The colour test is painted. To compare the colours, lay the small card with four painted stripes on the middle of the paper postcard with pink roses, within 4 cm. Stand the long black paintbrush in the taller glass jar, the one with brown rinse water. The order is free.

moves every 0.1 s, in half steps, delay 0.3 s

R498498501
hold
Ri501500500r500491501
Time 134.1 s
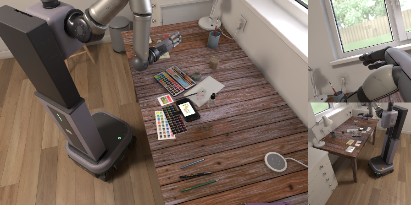C552 R512641455521523595591459490081t513490603i518589604m503590605r489590602e482573435

Rm501500500r500464495
Ri502500500m502500500r502446473
Rr502455456
Rr502478459
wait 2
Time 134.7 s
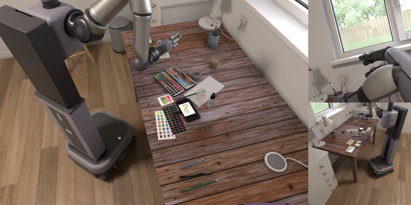C552 R512641455521523595591459490081t513490603i519589604m504590605r489567602e482573435

R498500501t500501500i500499500m500499500r500501497
R498502501492496499500t500509501i500488501m500491500
R500504500484492500500t500511501i500485501m500488500
R500510497475486498500t500515501i500487501m500488500
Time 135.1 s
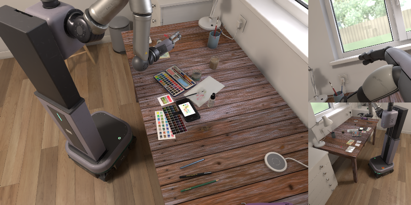C552 R512641455521523595591459490081t513489603i520589604m505590605r491533557e482573435

R503516495467484499500t500513500i500489500m500488500
R505524493462480498500t500512500i500489500m500488500
R508530491459480498500t500513500i500490500m500488500
R508538491457478499500t500512500i500488500m500488500
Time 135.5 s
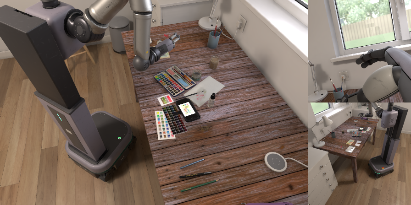C552 R512642454518530594591458496064t513500604i520575606m505579605r491534555e481572437

R508546488457478499500t500511500i500488500m500488500
R510554487457480499500t500510500i500494500m500489500
R510560484456480498500t500503500i500495500m500495500
R509568482455480499500t500504500m500496500
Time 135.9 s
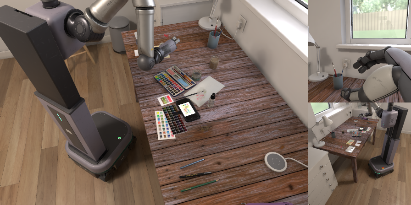C552 R513646453509546588590458512039t513513605i520564606m505566605r491534555e482573443

R509574479455480499500t500503499i500496499m500498499
R508580475455482499500t501512497i499493498m500493498r500500498
R505586472455482496500t500501500i500500499m500499500r500499500
R504592468455482496500m500501501
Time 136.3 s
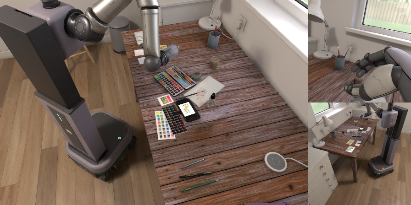C552 R515657450499568573587464534019t513523605i520554606m505555605r491534555e485577448

R503598466455482496500i501504501m500503501r500500501
R500604463455484496500
R496608461455484493500
R491610458454484492500
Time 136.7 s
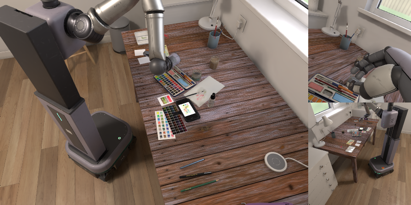C552 R516672445494584554582474551012t513527604i520552604m505552605r491533555e489584451

R488612455455484491500
R485608455457486489500
R484600459460486487500
R487580469468488487500
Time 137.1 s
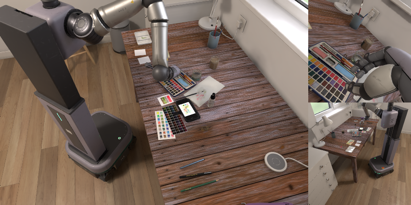C552 R516689438492595531576485563016t513525604i520554605m505554605r491534555e494594451

R489556481475490489500
R492532491
hold
hold
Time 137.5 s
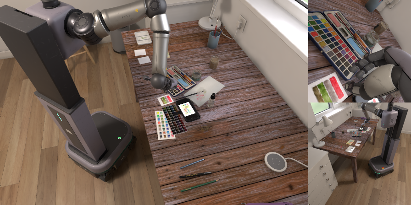C552 R514704431496599511571494571016t513525605i520554605m505554605r491534555e497603449

R497500500499500498500
hold
hold
hold
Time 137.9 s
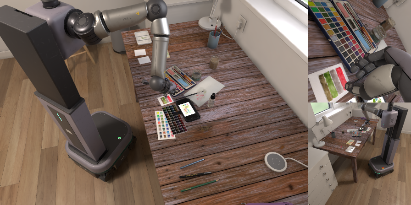C552 R513710429500600503568498573016t513525605i520554605m505554605r491534555e498605449

hold
hold
R500498503
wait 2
R500512506e502504487
R498524510
R499536511
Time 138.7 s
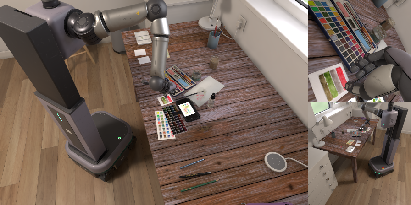C552 R513710429500600503568498573016t513525605i520554605m505554605r491534555e498605449

R499542508
R500542506
R501536504
R498524501
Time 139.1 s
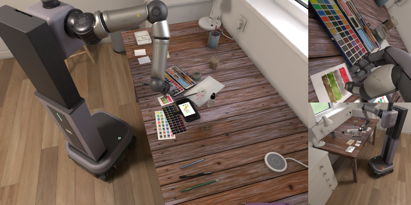C552 R513714430500600503568498573016t513525605i520554605m505554605r491534555e499607447

hold
hold
hold
hold
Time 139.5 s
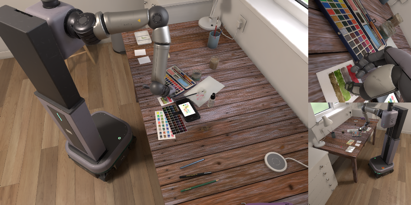C552 R513719431500600503568498573016t513526604i520554605m505553605r491534555e499611444

R479504502
R457504502t500498500
R433504501500498500500
R422504501500496500500t502497501
R416504500500494500500
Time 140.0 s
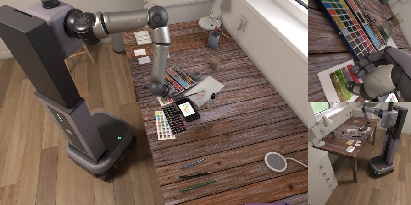C552 R513719431500600503568498573015t512526604i520554605m505554605r491534555e499611444

R413504500500494500500t502497501
R412504498500494500500t502496501
R412504498501494502500
R412504498501494502500t502495502
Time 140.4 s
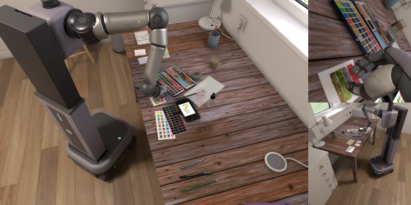C552 R501719431501600503566497575015t512527604i520554605m505554605r491534555e500612443

R413504500501494502500t503495502m500499500
R422504498t503494502
R433504499500496500500m501498500
R455504499t503492502m500499500
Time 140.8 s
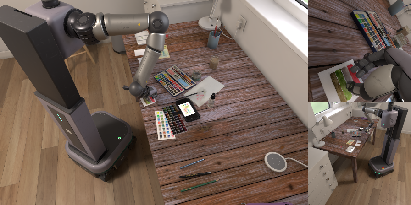C552 R488719431501600503564497577015t512527604i520554605m505554605r491534555e500614440

Rt503491502m500501500
Rm500501500
Rt504491502
Rt504490502
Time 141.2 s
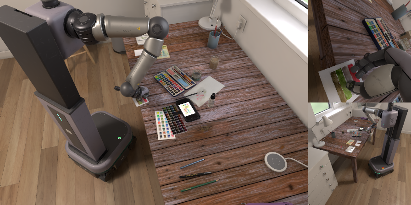C552 R479719430501600503562497578013t512528604i520554605m506553605r491534555e500617436

hold
R496502501t504486501i500503500m500503500
R496494501503500500500t504483501i500505500m500505500
R496484498507498496500t503483500
R493480498516496491500
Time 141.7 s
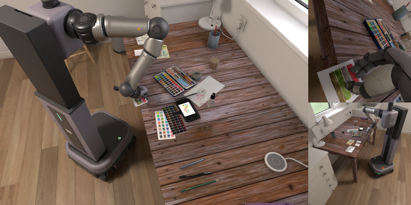C552 R478719430501600503562497578015t513527605i520554605m506554605r491534555e500618436

R489478496525492487500t497503499
R482482494534490482500t497509500
R475484492540488479500
R468486490543488477500t499506500
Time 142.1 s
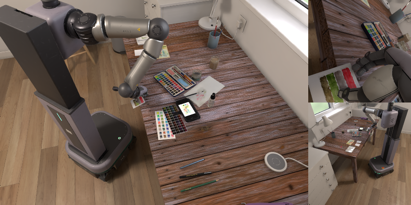C552 R477717430503600508561492579036t516510605i520559605m506559605r491534555e500618435

R463488490543488477500
R460492490543488477500
R458494491543488477500
R458498491544488478500e409526367
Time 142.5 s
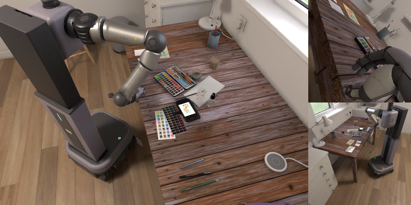C552 R473715430512595530554469578027t513519605i520559605m506559605r491534555e497623422

R461502491543486477500e401536382
R462508493543486477500e399546402
R465512493543486477500
R472516495540488479500
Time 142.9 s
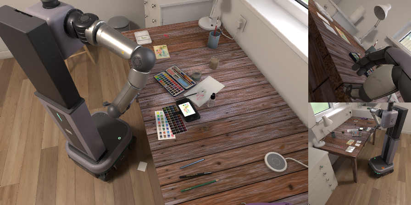C552 R468714429521582553543444571027t513520605i520559605m506559605r491534555e486626400

R479520497537488482500
R486528499527490488500
R494534502518494493500
R510534505
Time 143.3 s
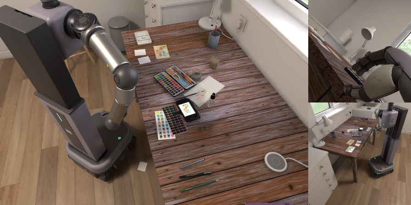C552 R463715428526565572530424558027t513520605i520559605m506559605r491534555e471634386

R526528509
R537518513
R543510514
R532504510499500498500
